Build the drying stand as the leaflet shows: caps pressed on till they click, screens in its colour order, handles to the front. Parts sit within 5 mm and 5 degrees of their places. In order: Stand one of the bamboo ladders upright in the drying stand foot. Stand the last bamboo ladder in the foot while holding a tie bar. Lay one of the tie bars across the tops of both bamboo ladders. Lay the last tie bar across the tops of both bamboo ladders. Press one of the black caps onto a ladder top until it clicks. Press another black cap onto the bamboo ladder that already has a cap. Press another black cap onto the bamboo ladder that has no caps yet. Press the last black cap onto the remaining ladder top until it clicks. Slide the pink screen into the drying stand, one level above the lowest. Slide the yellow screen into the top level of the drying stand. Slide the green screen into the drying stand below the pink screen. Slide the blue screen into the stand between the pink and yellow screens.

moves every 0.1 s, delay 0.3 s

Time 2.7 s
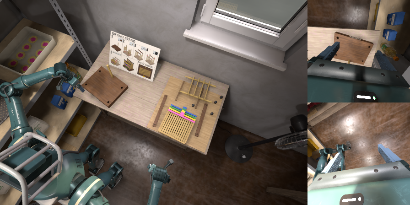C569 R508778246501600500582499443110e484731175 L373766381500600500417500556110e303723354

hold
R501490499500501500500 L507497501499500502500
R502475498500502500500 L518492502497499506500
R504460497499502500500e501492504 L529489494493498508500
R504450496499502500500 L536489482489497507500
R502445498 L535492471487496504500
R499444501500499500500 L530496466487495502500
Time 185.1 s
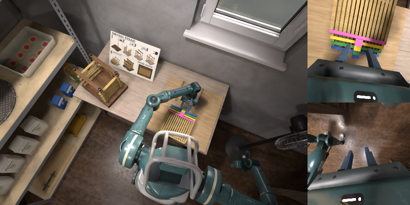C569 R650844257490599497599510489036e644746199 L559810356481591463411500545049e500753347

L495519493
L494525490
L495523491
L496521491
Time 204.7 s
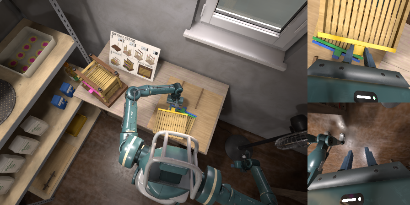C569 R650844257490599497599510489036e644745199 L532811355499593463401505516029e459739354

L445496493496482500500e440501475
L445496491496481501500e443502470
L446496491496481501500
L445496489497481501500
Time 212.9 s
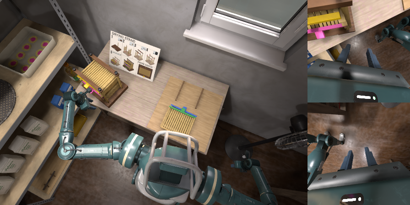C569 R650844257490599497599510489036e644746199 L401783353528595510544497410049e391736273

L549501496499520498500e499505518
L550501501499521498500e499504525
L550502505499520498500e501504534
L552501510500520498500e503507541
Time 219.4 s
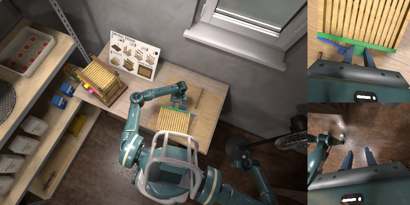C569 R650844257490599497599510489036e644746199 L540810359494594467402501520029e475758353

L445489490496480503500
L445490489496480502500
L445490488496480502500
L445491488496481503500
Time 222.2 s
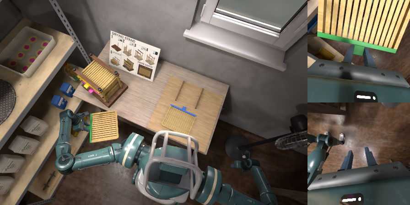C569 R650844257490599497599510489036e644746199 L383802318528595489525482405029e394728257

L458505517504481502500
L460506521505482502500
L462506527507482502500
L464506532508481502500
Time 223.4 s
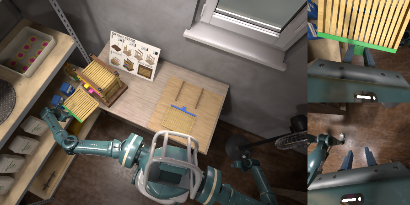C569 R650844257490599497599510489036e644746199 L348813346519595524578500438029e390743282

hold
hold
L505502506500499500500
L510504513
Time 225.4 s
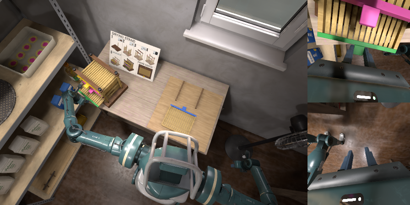C569 R650844257490599497599510489036e644746199 L372816377518595524579500439029e393743298

L500500500
hold
hold
hold
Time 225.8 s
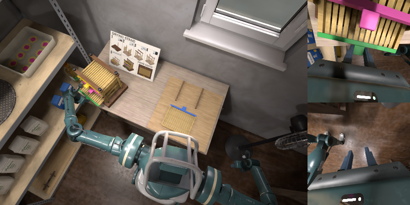C569 R650844257490599497599510489036e644746199 L373816378518595524579500439029e393743299

hold
hold
L500501499
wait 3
L500501500499500501516
hold
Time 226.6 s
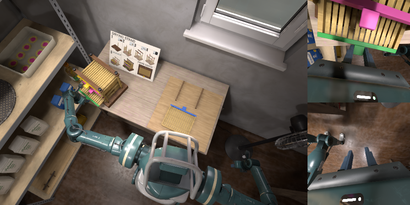C569 R650844257490599497599510489036e644746199 L373816377518595524579500439029e393743299

hold
hold
hold
hold
hold
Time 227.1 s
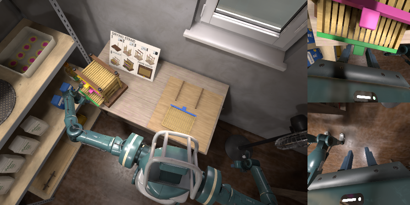C569 R650844257490599497599510489036e644746199 L372817377518596524579500439045e393743299

hold
L499499500504500496500
L499498499509500493500
L499498498512500490500
L500498499514500489500
L501498500515501488500
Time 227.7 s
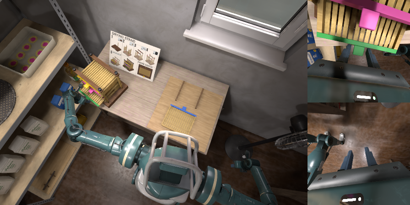C569 R650844257490599497599510489036e644746199 L372816378521594527579500439045e393743297

L501498501516500488500e498514488
L503498502515500488500
L504499504514500488500e500520495
L506499507511501491500e502517498
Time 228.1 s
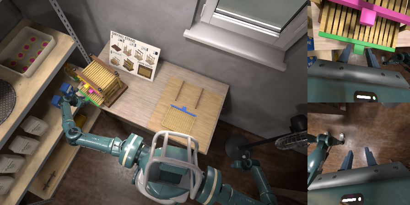C569 R650844257490599497599510489036e644746199 L372816377535582545579500438045e392746292

L508499510507501494500e503514500
L512500513503500497500e501509505
L514500517e502507506
L516500520e503505507
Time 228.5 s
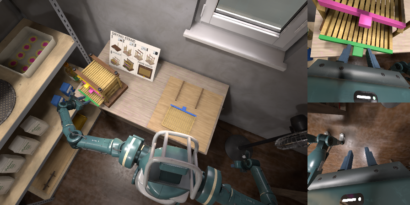C569 R650844257490599497599510489036e644746199 L374815379546567558578500438045e392753291

L516500520e503505509
L515500520e504504509
L514500517
L509500511
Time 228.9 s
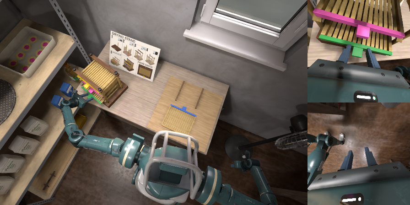C569 R650844257490599497599510489036e644746199 L380815386547565559579499438045e393756294

L503501504
hold
hold
L491499489
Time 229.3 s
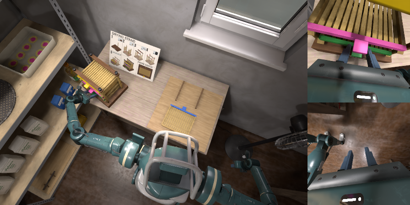C569 R650844257490599497599510489036e644746199 L384815392547565559578499438045e394756297

L484497475501501501500
L487498461502506502500
L500499455503512503500
L513500456503516505500
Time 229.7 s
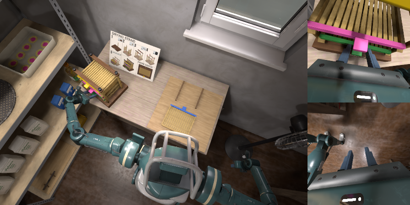C569 R650844257490599497599510489036e644746199 L381814387547565559578500437045e393757293

L523498459503518505504
L530495462503520505500
L534492465503519505500
L540488468504519505500
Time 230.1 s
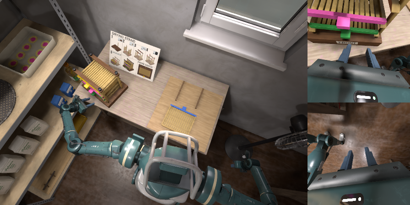C569 R650844257490599497599510489036e644746199 L385814369555566551563507423048e391758278

L544483470503519505500
L548479475503519505500
L550478481503518504500e502494484
L551481488503518504500e501497493
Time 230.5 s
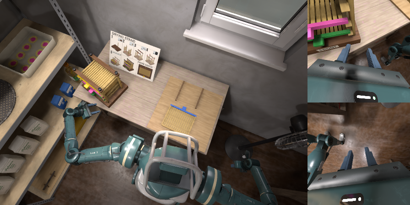C569 R650844257490599497599510489036e644746199 L401809356561569539540516410049e392756265

L551485494503518504500
L550489498503519505500
L549492500503519505500
L548494501503519505500
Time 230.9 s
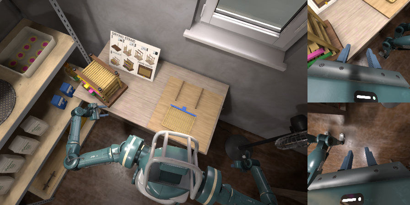C569 R650844257490599497599510489036e644745199 L422801350565572525514522403049e392753261

L547496502503519505500e497499529
L546497504504519505500
L545498505504519504500
L545499505503518505500
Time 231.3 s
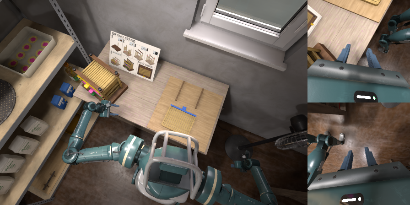C569 R650844257490599497599510489036e644745199 L440799350564576513489526404049e391750268

L544500505503518505500
L544500506504519505500
L543501507504519505500
L543501508503519505500
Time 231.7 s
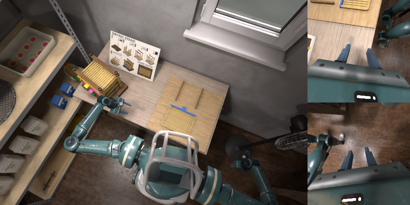C569 R650844257490599497599510489036e644745199 L461798352559581498458528414049e391748289

L542502508503518505500
L542502508504518505500
L542502508504519505500
L542502509504519505500
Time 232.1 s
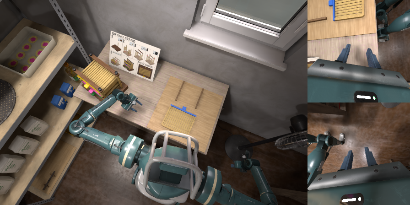C569 R650844257490599497599510489036e644745199 L479799356551585487435528430049e398744310

L542503509504518505500
L543503509504518505500e544490543
L543503509503519505500
L543502509504519506500
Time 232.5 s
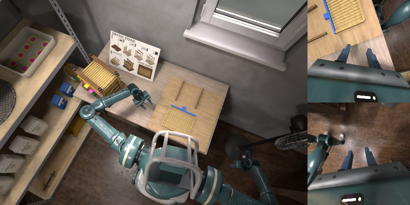C569 R650844257490599497599510489036e644745199 L497800359540590480417526451049e412742331

L543503508504519505500
L543503508504518505500
L544504508503518505500
L545504508504519505500
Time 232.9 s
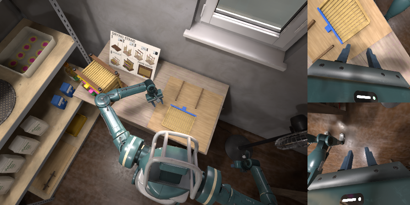C569 R650844257490599497599510489036e643746199 L515801363526593475405520477049e433739346

L545505508504519505500
L546505508504519505500e563498507
L546506507504518505500
L549506506504519505500
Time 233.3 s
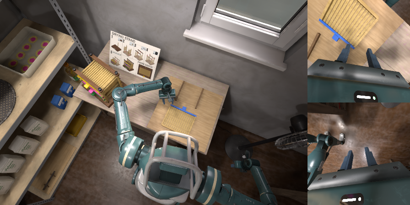C569 R650844257490599497599510489036e643746199 L533803366512596475401513505049e457739354

L548510504504518505500
L544518501503517505500
L537526498503514504500
L522529496502508502500
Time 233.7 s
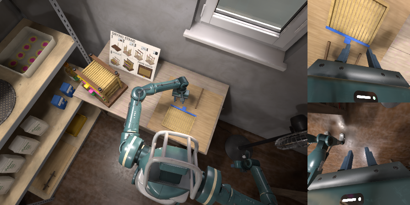C569 R650844257490599497599510489036e643746199 L553806368498597478405505531049e486740352

L508527497502503500500
L500518498
L499509499e499500500
L500502500500500500500
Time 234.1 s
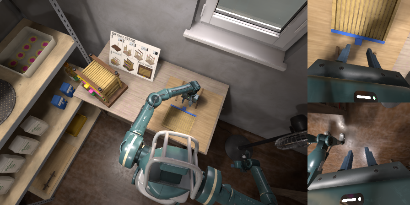C569 R650844257490599497599510489036e643746199 L563816367491598481410500544049e501748347

hold
hold
hold
hold
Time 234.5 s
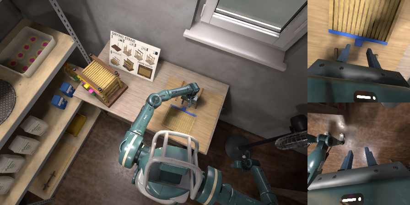C569 R650844257490599497599510489036e644745200 L563819367491598481410500544049e501748347

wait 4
L499510499
L498520497501499500500
L497526495
L497524495
L498522496
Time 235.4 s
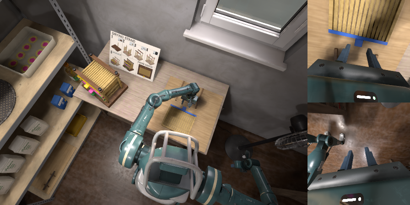C569 R650844257490599497599510489036e644745200 L563821367491598482410500544049e501750347

L499518497
L500511498
hold
hold
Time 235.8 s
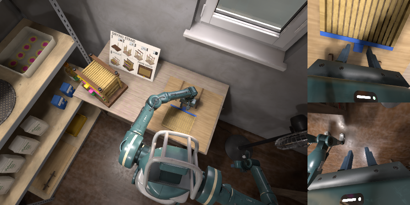C569 R650844257490599497599510489036e644745200 L562831365491598482410500543049e501755346

L500500500501500500460
L500500500500500500460
L500500500500500500460
L500500500500500500463
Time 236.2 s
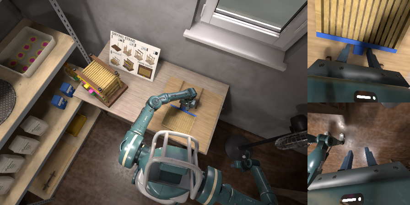C569 R650844257490599497599510489036e644745200 L562833365491598482410500543049e501756346

hold
hold
hold
hold
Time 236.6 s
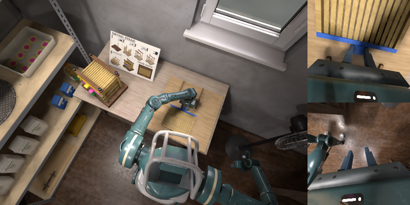C569 R650844257490599497599510489036e644745200 L562833365491598483410500543029e501756346

L499483500
L496466499500498500500e488477509
L484456498499494500500e473468514
L469458496497490501500
L457466495496486501500
L449476493495483501500
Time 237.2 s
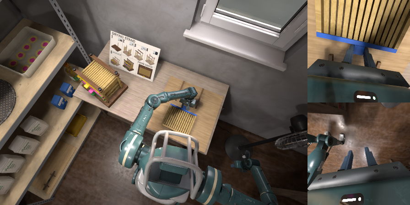C569 R650844257490599497599510489036e644745199 L561826365492598483410500543029e498751348

L445482491495481502500
L443483490495480502500e437485501
L444484490495481502500
L444485489496481502500
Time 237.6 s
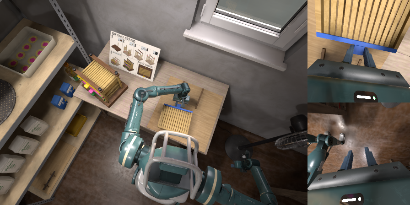C569 R650844257490599497599510489036e644746199 L546812363495597478403500525029e478741354

L444485488496481502500
L445486488496481502500
L445487487496480503500
L445488486497480503500e444498471
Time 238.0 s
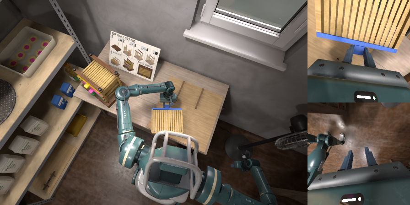C569 R650844257490599497599510489036e643746199 L520805358500596472400499494029e446736351

L445489485497481503500e445501466
L444489484497481503500e448504461
L445491484497481503500
L445491483497480503500
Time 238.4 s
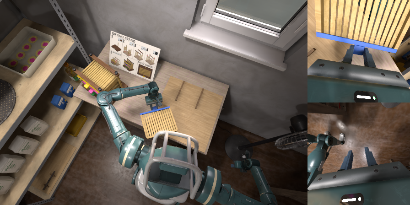C569 R650844257490599497599510489036e644746199 L497799352506595469406495467029e422735339

L446491482497481504500
L445492482498481504500
L445493481498481504500
L446493481498480504500
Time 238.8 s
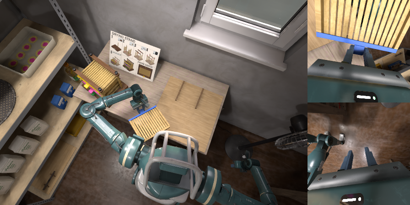C569 R650844257490599497599510489036e643746199 L474796345511594469419491442029e403741319

L446494480498480505500
L445495479498481505500e488516443
L445496479498481505500e492504445
L445497479499481505500e495489445
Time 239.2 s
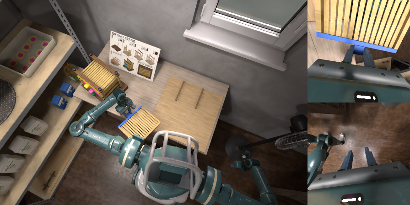C569 R650844257490599497599510489036e643746199 L452793337515594470439485422029e393751295

L445497478499481505500e498481445
L446496479499481505500e501473451
L446496482499480505500e505468457
L446496485500480504500e508461465
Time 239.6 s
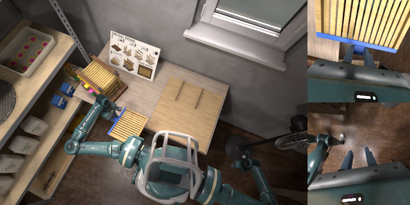C569 R650844257490599497599510489036e644746199 L429791328516595473463481409029e390749272

L447496487500480504500e509462473
L449497490501481504500e508474481
L449497493501480504500e505489488
L450497496502480503500e502499494
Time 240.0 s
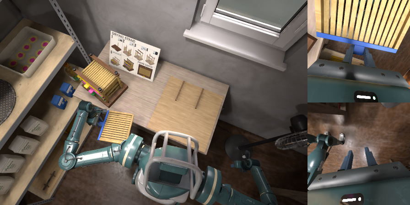C569 R650844257490599497599510489036e644746199 L407790321518596478491479403029e393734257

L452497499502481503500
L453497503503481503500
L454497507503480503500
L455497511504480503500
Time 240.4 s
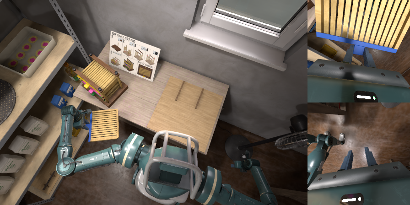C569 R650844257490599497599510489036e644746199 L386789318519597485520481404029e395732254

L457498516504481502500
L459498521505481502500
L462498527506481502500
L464498533507481502500
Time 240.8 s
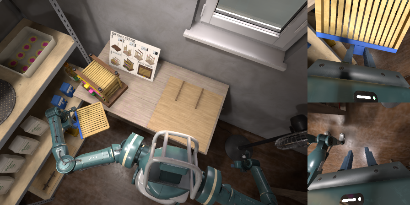C569 R650844257490599497599510489036e644746199 L367787321518598495547487413029e393732259

L468499540508482502500
L475502542508485501500
L489508537506490501500
L503512528503495501500
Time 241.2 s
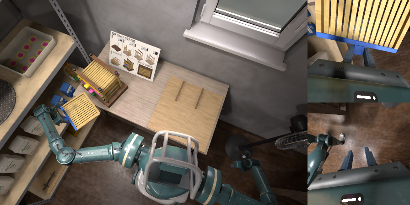C569 R650844257490599497599510489036e644746199 L351786332515599508570495429029e391734273

L507510516
L505505508501500500500
L502502503501500499500
L501500501
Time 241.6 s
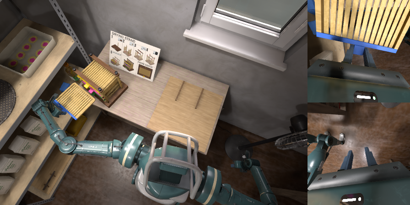C569 R650844257490599497599510489036e644746199 L347790346512598516578500438029e391737281

hold
hold
L506502507
L513504515
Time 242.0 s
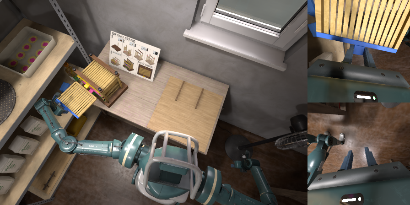C569 R650844257490599497599510489036e644746199 L348791347513598516578500438029e391737281

L517503520500500499500
L517501521
L520500525
L524501530
